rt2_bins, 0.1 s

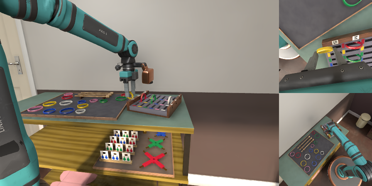R 438 -349 98, -1 -2 -100, 81 -59 0, 50. Camera -341 -292 314, 95 -13 -27, -14 -99 -3

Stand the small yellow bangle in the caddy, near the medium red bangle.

0 128 116 126 138 121 128 144
